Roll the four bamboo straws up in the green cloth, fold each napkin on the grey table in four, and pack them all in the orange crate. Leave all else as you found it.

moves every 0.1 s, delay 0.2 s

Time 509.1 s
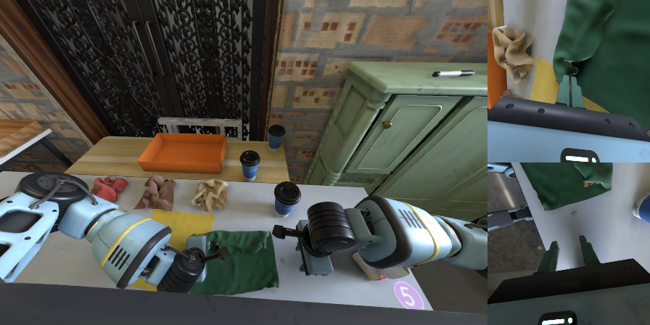C546 R541634280500600500501500600039e618581269 L469653300504582557503557418002e402575294 E503545

hold
hold
hold
L500500500500500500506
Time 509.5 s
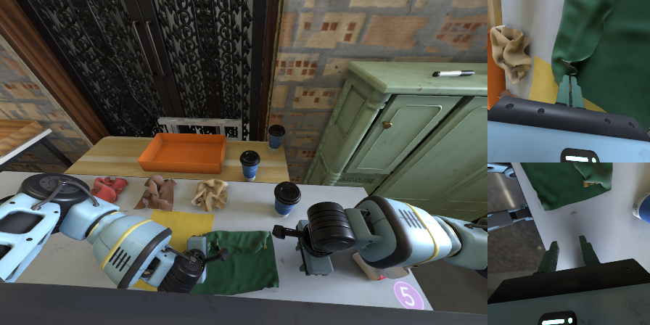C546 R541634280500600500501500600039e618581269 L469654299504582557503557418002e402576293 E503545

hold
L500500500500500500506
hold
L500500500500500500506
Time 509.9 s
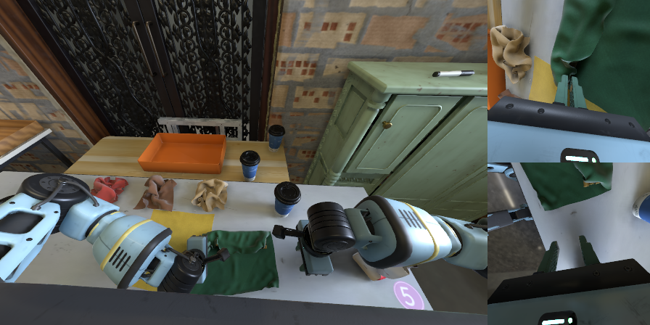C546 R541634280500600500501500600039e618581269 L469654299504582557503557418012e402576293 E503545

hold
L500500499
L500497495
L500493491
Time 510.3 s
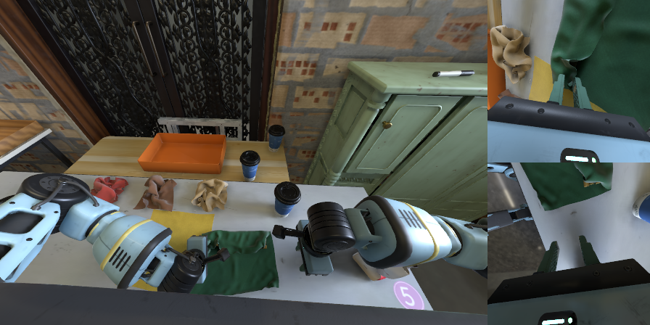C546 R541634280500600500501500600039e618581269 L469654299504582557503557418018e402576293 E503545

L500491489
L500492490
L500495494
hold
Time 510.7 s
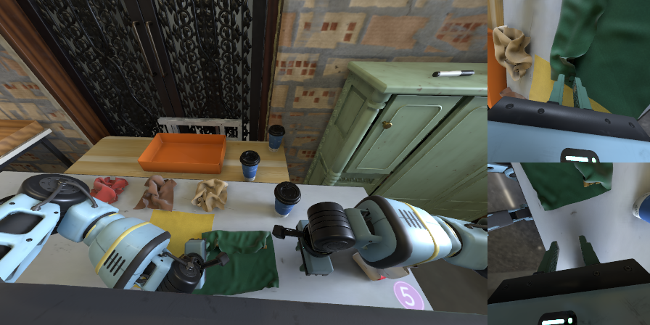C546 R541634280500600500501500600039e618581269 L469652296504582557503557418018e402577293 E503545

hold
hold
R489503497500498500500 L503497493494500501505
R477507494500497500492 L505494487487501502509
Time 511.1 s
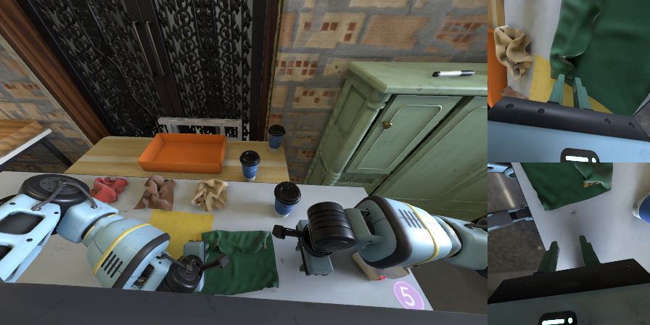C546 R541634280500600500501500600039e618581269 L469650294504582557503557418018e402577293 E503545

R472508492500497500500 L506493484484502502500
R473508493500497500500 L505493485485501501505e502486505
R473508493500497500500 L505493484485501501500
R473508492500497500500 L506493483484502502500
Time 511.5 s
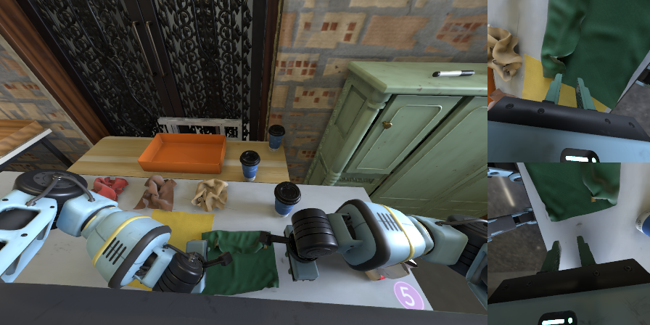C546 R532637278500600500497500600031e611585273 L471648289503591541501541409032e402574294 E503545

R471512490 L508497477483501502500
R469516490 L511500471483500501500
R468519489 L512503468483500501500
R470517490 L511503470484500501500
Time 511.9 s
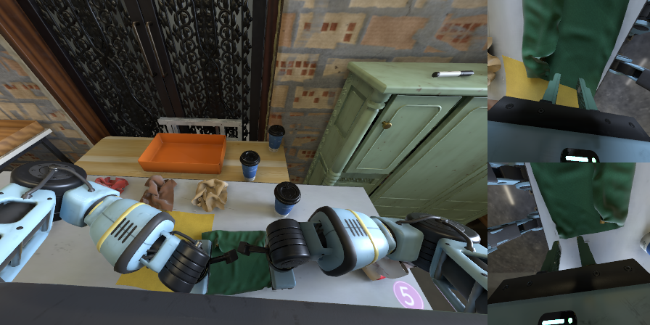C546 R520642274500600500494500600031e599591277 L474646280501598519499519402032e404570297 E503545

R481510494 L507502481490500500500
R493503498 L502500494
L500500500499500500500
hold
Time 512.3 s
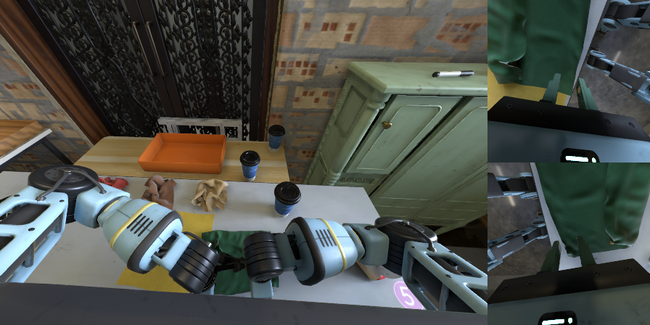C546 R510647271500600500494500600031e587597278 L478647270500600500499500400032e408573297 E503545

hold
R500517495500501500500 L499517495500497500500
R500532491500502500500 L498531491500495500500e502520493
R500528493 L498527493500496500500
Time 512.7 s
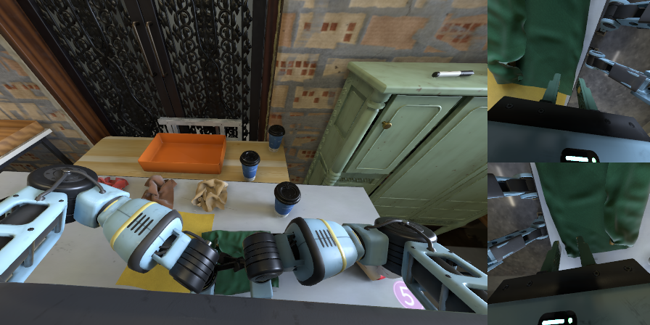C546 R509648271500600500494500600031e586597278 L478648270500600500500500400032e408573297 E503545

R500514498 L500513499
R500509500 L500508500
R501508500 L500507500
L500505499
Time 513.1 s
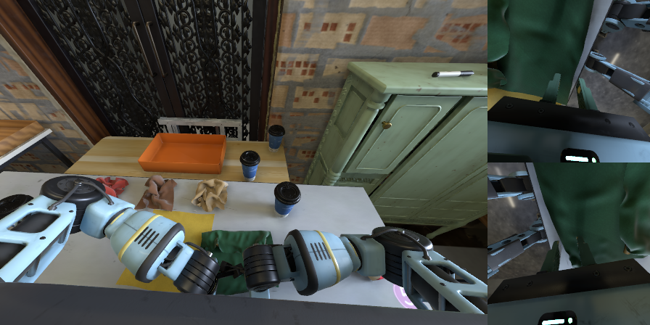C546 R509658269500600500496500600031e586601275 L477658268500600500504500400032e409580295 E503545

hold
R500502500 L500500500
hold
hold
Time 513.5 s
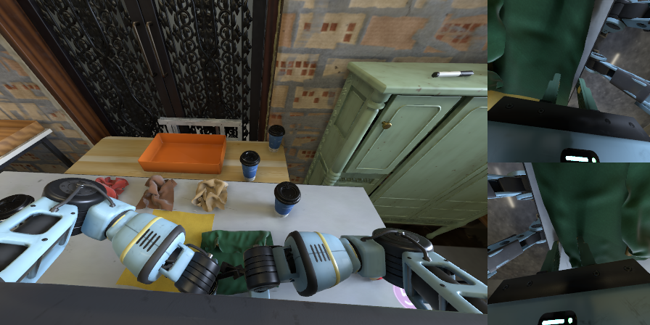C546 R509659269500600500496500600031e587602274 L477659268500600500504500400032e409581295 E503545

L500502500
L500504501
hold
L500504500
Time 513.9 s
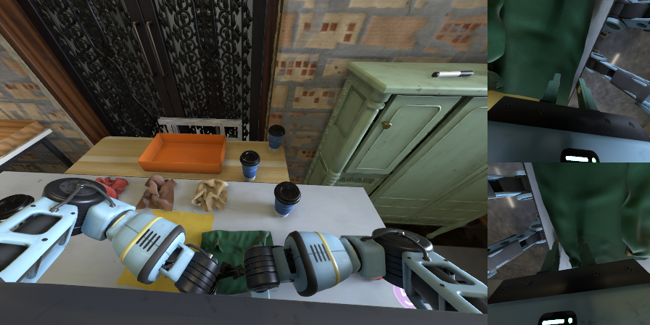C546 R509659269500600500496500600031e587602274 L477660268500600500504500400032e409581295 E503545

hold
hold
R500502501500500499493 L500504501499500500493
R500502502500500499489 L500504502499500500489
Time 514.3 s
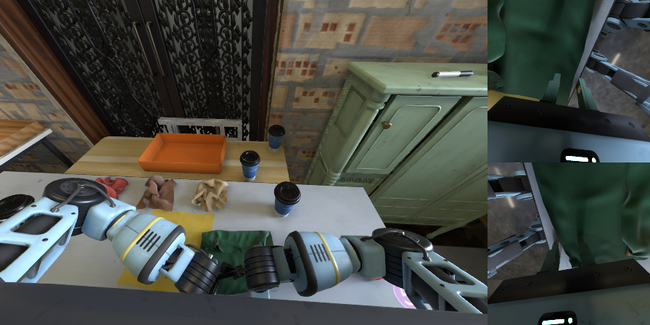C546 R509659269500600500496500600032e587602274 L477660268500600501504501400032e409581295 E503545

R500502502499500500500 L500504502
R501502502499500500495 L500504502499500500494
R501502503 L500504503
R500502503500500500496 L499504502500500499497
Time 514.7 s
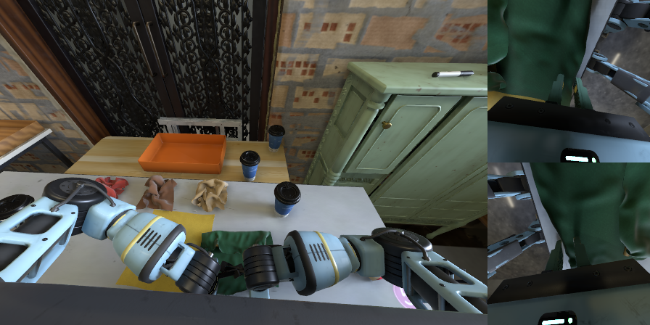C546 R509659270500600500496500600016e586602275 L477660269500600501504501400015e409581295 E503545

R500502503 L499504503
R501502503499500500497e500497503 L499504503499500500497
R501502504 L500504504
R501502503500501499497 L500504504500500500497
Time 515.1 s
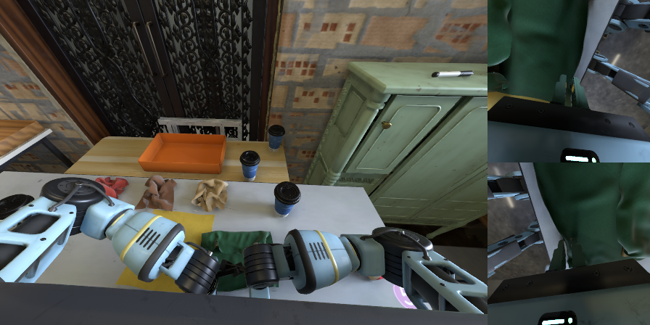C546 R509659271499600501496499600007e586602275 L477660269500600501504501400008e408581295 E503545

R501502504 L499504504
R500502503 L499504504
R500502504500500500500 L499504504
R501502504 L499504504
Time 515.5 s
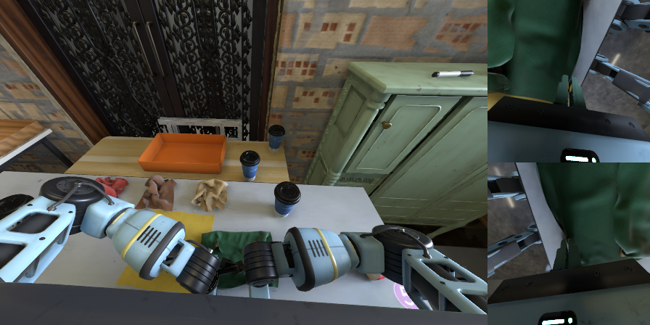C546 R509659271500600500496500600002e586601276 L477659270500600500504500400005e408580295 E503545

L499504503500500500490
R501501502 L499503503
R501496503 L499498503
R501490504 L499492504
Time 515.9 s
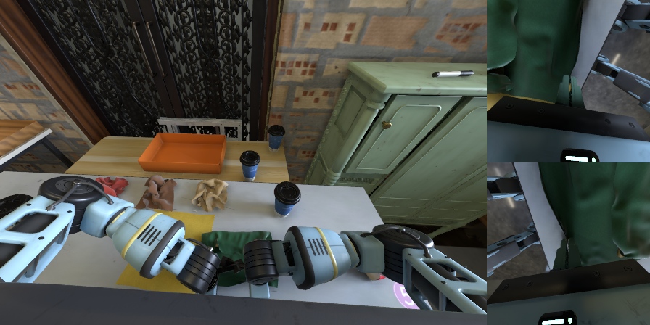C546 R509659272500600500496500600002e587600276 L477659271500600500504500400002e408580295 E503545

R500486504 L499487504
R500487502 L499487502
R500492501 L499492501
R501497501
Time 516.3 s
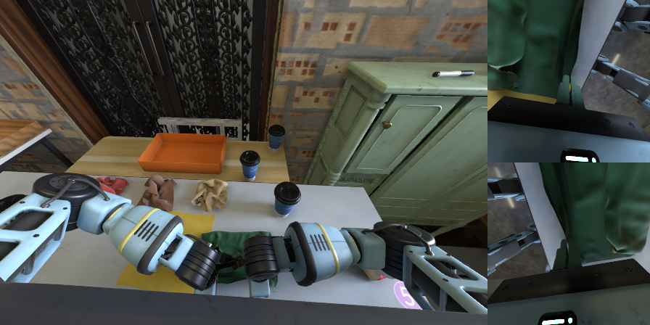C546 R509655273500600500496500600002e587599277 L477655272501600500504500400002e407578295 E503545

hold
hold
hold
hold
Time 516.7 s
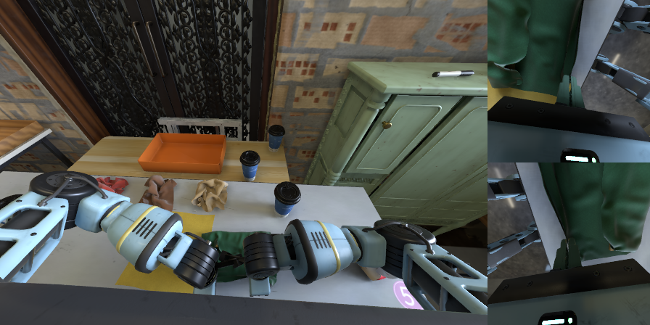C546 R509653273500600500496500600002e587598277 L477654272501600500504500400002e407576296 E503545

R500494503500501500500 L500493504500501501500
R500486506500503500500 L501486508500503501500e501485506
R499483508500504500500 L501482510500503500500
R499483509499503499500 L501482511500503500500
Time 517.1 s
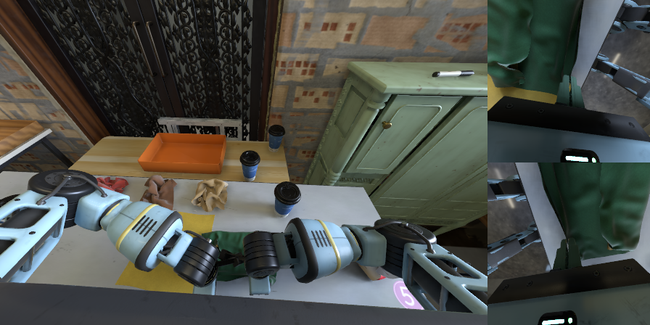C546 R509652274500600500497500600002e587598278 L477652274500600500503500400002e407576296 E503545

R499482513499502498500 L500481514500502499500
R499480518500501497500 L500480518500501497500
R500479519500500497500 L500480520500500497500
R500480520500500497500 L500481521500500497500
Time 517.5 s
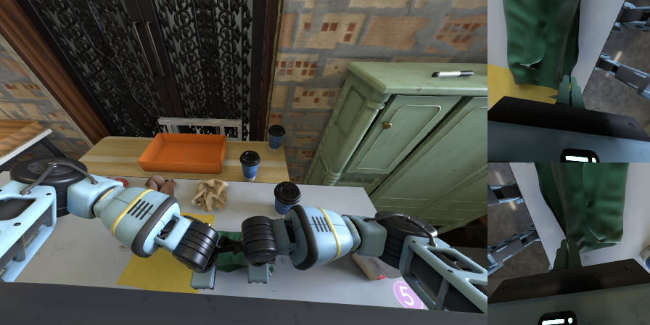C546 R509644280502600500501500600002e586595281 L478644279502600500499500400002e406568298 E503545

R500485523500500496500e492481514 L500485524500500496500
R500489526500500495500e491474517 L500490527500500495500
R499491528500500495500e491476515 L500493528500500495500
R500493528500500496500 L500494528500500496500
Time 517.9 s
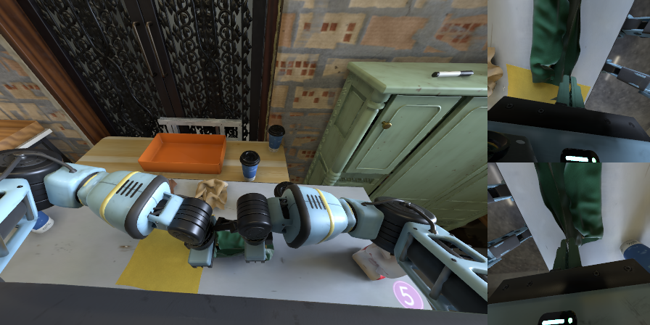C546 R509637289507600500501500600002e583588286 L478636289507600500499500400002e400562297 E503545

R501498526498500495500 L500498527498500495500
R501503526496500495500 L500503526496500494500
R500506526495500495500 L500507526496500494500
R500507525496499495500 L500508526496500495500
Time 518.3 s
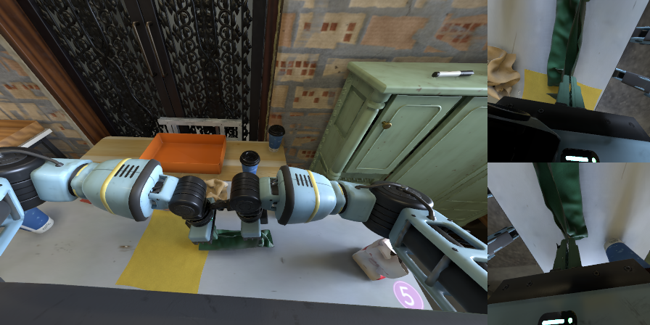C546 R509634299514599498501501600002e578580291 L478634299514599499499499400002e396559295 E503545

R500510523496499495500 L500511523496499496500
R500514521496500496500 L500515520496499496500e504507501
R500517519496500497500 L500517519495500496500
R500517518496499497500 L500517518495500497500
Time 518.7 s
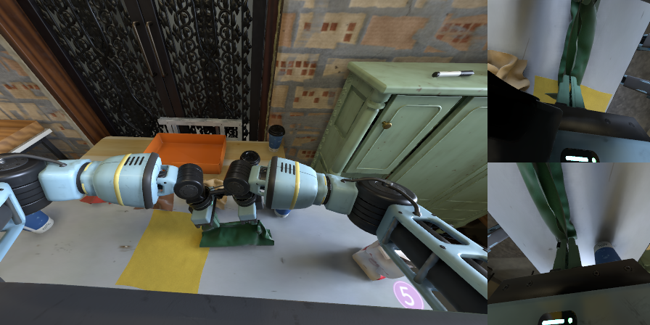C546 R509639311522597491501509600002e571579292 L478638311522597491499491400002e395562294 E503545

R500515515497500498500 L500515515497500498500
R500513511498500499500 L500513511498500499500
R501513509498500500500 L500512509498500500500
R500512508498500500500 L500512508498500501500
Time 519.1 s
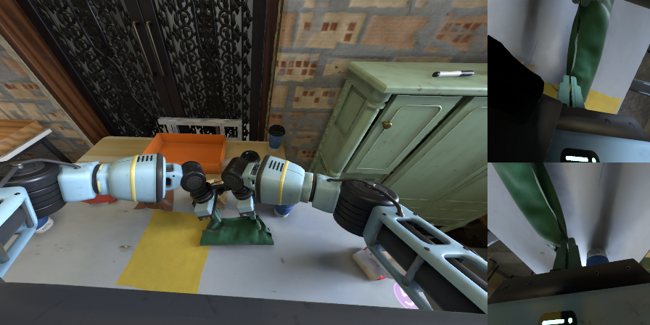C546 R509645319526595485501515599002e564580292 L478645318526595485499485401002e398566295 E503545

R500507505 L500508506
R500502502
hold
hold
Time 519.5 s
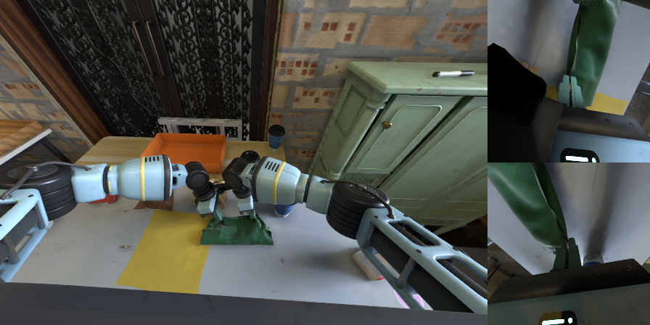C546 R509649321526595483501518598002e560581292 L478649321525595483499483401002e401569295 E503545

hold
R500504503 L499504503
R501508506 L499507506
R501509507 L500508507
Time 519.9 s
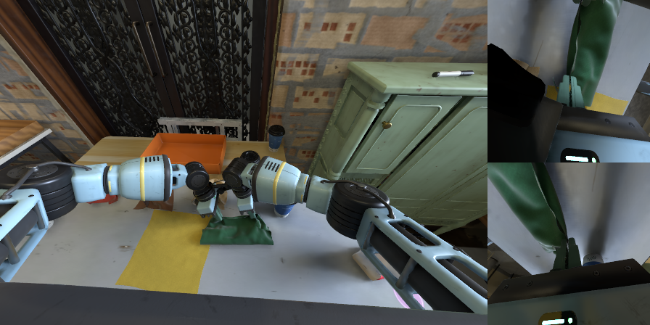C546 R509649322526595483501517599002e560581292 L478649321525595483499483401002e401569296 E503545

R501508508 L500508507
R500508506 L499508506
R500508505 L499508506
R500508505 L500507505
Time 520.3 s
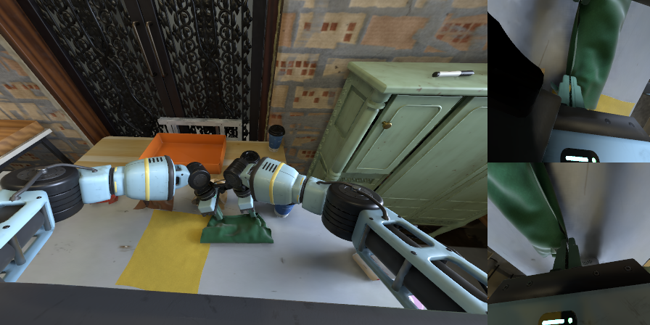C546 R510653325526595483501517598002e557582291 L478653324526595483499483401002e403571296 E503545

R501507504 L500507504
R501504502
L500501501
R500500500
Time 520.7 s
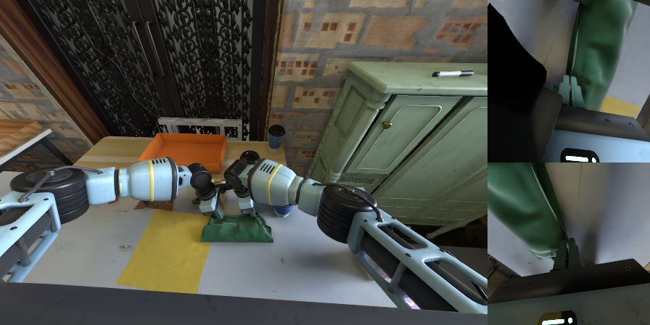C546 R510656327526595483501517598002e554583291 L478656326526595483499483401002e405573296 E503545

hold
R500501500500500500506 L500500500500500500514
L500500500500500500506
R500500500
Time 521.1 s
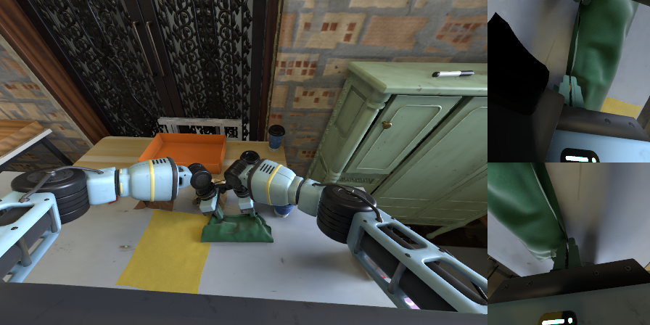C546 R510656327526595483501517598002e554583291 L478656326526595483499483401002e405573296 E503545

hold
hold
hold
hold
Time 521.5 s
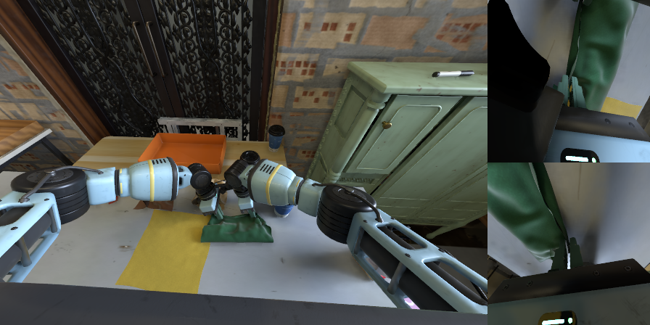C546 R510656327526595483501517598006e554583291 L478656326526595483499483401005e405573296 E503545

hold
hold
hold
hold
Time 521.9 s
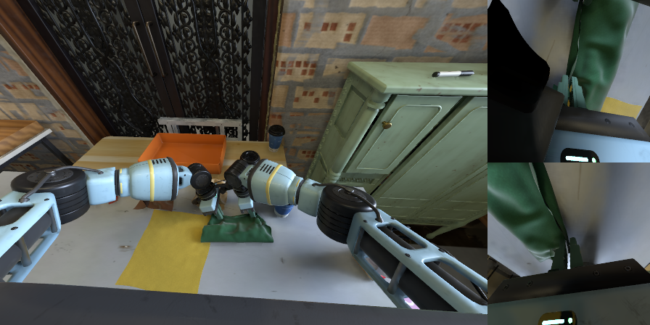C546 R510656327526595483501517598006e554583291 L478656326526595483499483401005e405573296 E503545

hold
hold
hold
hold
